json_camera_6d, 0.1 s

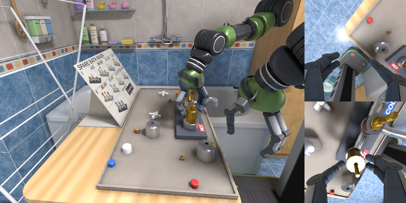R 143 28 625, 11 88 45, 90 -28 33, 48, tips 0 -33 145, 12 32 146, -12 32 147. L 230 89 411, 2 90 43, -52 -36 77, 74, tips 0 46 145, 12 -45 146, -12 -45 147. Base. Camera 406, -3 -90 -43
{"right": {"position": [0.143, 0.028, 0.625], "rotation": [-0.413, -0.377, 0.829, 0.905, -0.276, 0.325], "gripper": 0.048, "thumb": [0.000, -0.033, 0.145], "index": [0.012, 0.032, 0.146], "middle": [-0.012, 0.032, 0.147]}, "left": {"position": [0.230, 0.089, 0.411], "rotation": [-0.851, 0.246, -0.464, -0.524, -0.356, 0.773], "gripper": 0.074, "thumb": [0.000, 0.046, 0.145], "index": [0.012, -0.045, 0.146], "middle": [-0.012, -0.045, 0.147]}, "base": [0.000, 0.000, 0.000]}

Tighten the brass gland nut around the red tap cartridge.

{"right": {"position": [0.143, 0.028, 0.624], "rotation": [-0.373, -0.386, 0.844, 0.921, -0.260, 0.289], "gripper": 0.042, "thumb": [0.000, -0.029, 0.145], "index": [0.012, 0.027, 0.146], "middle": [-0.012, 0.027, 0.147]}, "left": {"position": [0.230, 0.089, 0.411], "rotation": [-0.851, 0.245, -0.464, -0.525, -0.356, 0.773], "gripper": 0.074, "thumb": [0.000, 0.046, 0.145], "index": [0.012, -0.045, 0.146], "middle": [-0.012, -0.046, 0.146]}, "base": [0.000, 0.000, 0.000]}
